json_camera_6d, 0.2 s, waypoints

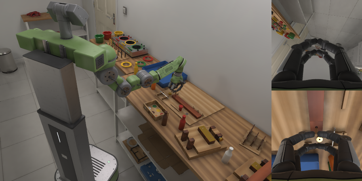R 308 2 1526, -3 81 59, -86 28 -43, 4, tips 19 -11 130, 18 9 130, -18 6 129, -18 -6 129. L -710 -361 1620, -6 15 99, -86 49 -13, 0, tips 18 8 146, 18 -5 146, -18 -7 146, -18 7 146. Base. Camera 961, 4 -80 -59
{"right": {"position": [0.308, 0.002, 1.526], "rotation": [0.508, 0.523, -0.684, -0.861, 0.277, -0.427], "gripper": 0.004, "thumb": [0.019, -0.011, 0.130], "index": [0.018, 0.009, 0.130], "middle": [-0.018, 0.006, 0.129], "ring": [-0.018, -0.006, 0.129]}, "left": {"position": [-0.710, -0.361, 1.620], "rotation": [0.499, 0.861, -0.102, -0.865, 0.486, -0.125], "gripper": 0.000, "thumb": [0.018, 0.008, 0.146], "index": [0.018, -0.005, 0.146], "middle": [-0.018, -0.007, 0.146], "ring": [-0.018, 0.007, 0.146]}, "base": [0.000, 0.000, 0.000]}

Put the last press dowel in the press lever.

{"right": {"position": [0.309, 0.011, 1.529], "rotation": [0.507, 0.526, -0.683, -0.861, 0.275, -0.428], "gripper": 0.000, "thumb": [0.019, -0.009, 0.129], "index": [0.018, 0.003, 0.127], "middle": [-0.018, 0.002, 0.127], "ring": [-0.018, -0.002, 0.127]}, "left": {"position": [-0.710, -0.361, 1.620], "rotation": [0.501, 0.859, -0.106, -0.863, 0.488, -0.126], "gripper": 0.000, "thumb": [0.018, 0.006, 0.145], "index": [0.018, -0.002, 0.144], "middle": [-0.018, -0.003, 0.145], "ring": [-0.018, 0.003, 0.144]}, "base": [0.000, 0.000, -0.001]}
